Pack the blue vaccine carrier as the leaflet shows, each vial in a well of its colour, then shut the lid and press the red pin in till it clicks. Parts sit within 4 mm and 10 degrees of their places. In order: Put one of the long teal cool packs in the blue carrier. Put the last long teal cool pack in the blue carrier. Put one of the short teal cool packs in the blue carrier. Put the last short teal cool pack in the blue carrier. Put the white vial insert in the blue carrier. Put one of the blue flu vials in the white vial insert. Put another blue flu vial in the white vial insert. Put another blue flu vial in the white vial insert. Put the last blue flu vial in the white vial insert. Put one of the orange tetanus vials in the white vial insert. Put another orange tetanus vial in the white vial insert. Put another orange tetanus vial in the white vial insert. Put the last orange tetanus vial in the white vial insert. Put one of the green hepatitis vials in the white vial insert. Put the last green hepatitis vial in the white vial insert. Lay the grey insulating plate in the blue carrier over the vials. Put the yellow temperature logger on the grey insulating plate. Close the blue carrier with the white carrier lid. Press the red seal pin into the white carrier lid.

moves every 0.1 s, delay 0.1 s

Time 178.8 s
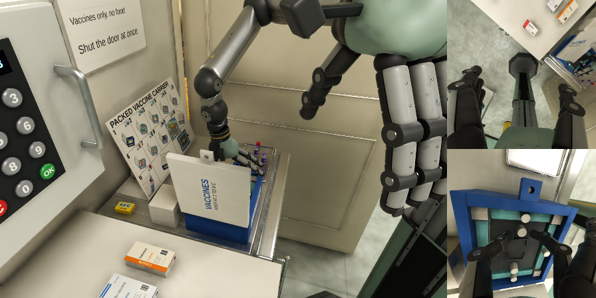C535 R506642416522598497597478493025t500477645i523602629m500521646r477602630e528526463 L531537305500600501469499595126t500576645i523426647m500426647r477426647e575463245

R502476500
R502481500
R501488499
hold
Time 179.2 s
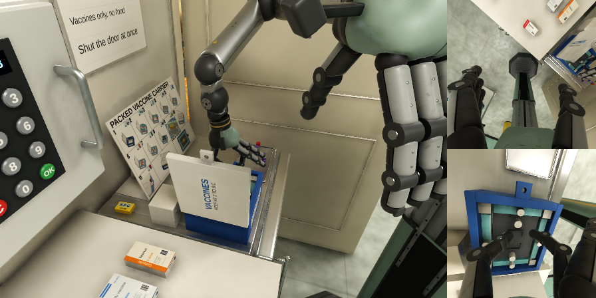C535 R507633416521598496597478493026t500477645i523603629m500521646r477602630e531523466 L531537305500600501469499595126t500576645i523426647m500426647r477426647e575463244

R501498499
hold
hold
Rt500497501i500498501m500503501r500499500
Rt500485505i500492507m500516505r500493506
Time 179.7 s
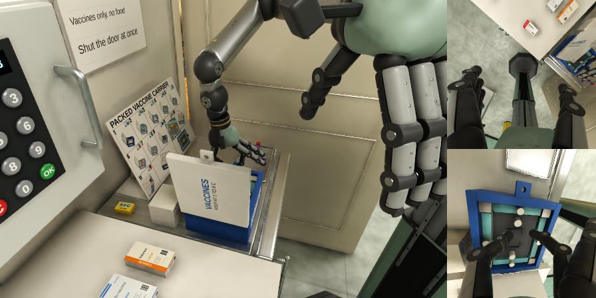C535 R507632416522598496597478493026t500477645i523603629m500521646r477602630e531523466 L531537305500600501469499595126t500576645i523426647m500426647r477426647e575463245

Rt500469505i500483512m500532505r500483512
Rt500456501i500476515m500545500r500476515
Rt500460496i500479511r500479511
Ri500487506m500523495r500487506
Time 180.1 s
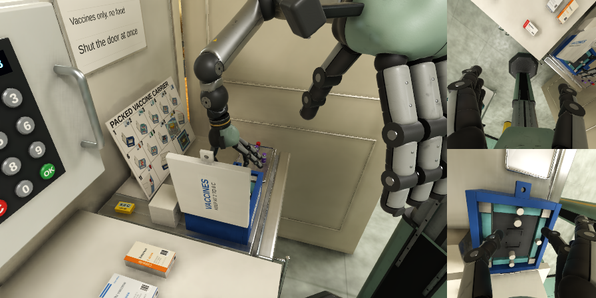C535 R507632416522598496597478493082t500452650i523587641m500551652r477587641e531523466 L531537305500600501469499595126t500576645i523426647m500426647r477426647e575463245

Rt500485495
hold
Rt500497499
B503502500
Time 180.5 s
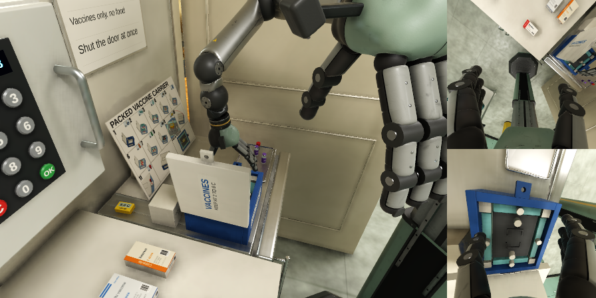C535 R507632416522598496597478493126t500426645i523575646m500573647r477575646e531523466 L531537305500600501469499595126t500576645i523426647m500426647r477426647e575463244

B513508500
B524514500
B528517500
B525515500
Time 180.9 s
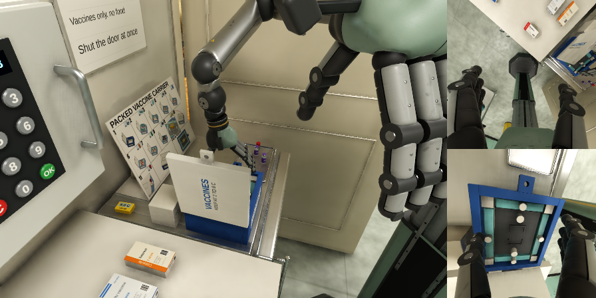C535 R504632413521598496597479493126t500424645i523574647m500574647r477574646e527523461 L529536302499600500469500595126t500576645i523426647m500426647r477426647e571463240

B514508500
hold
hold
hold
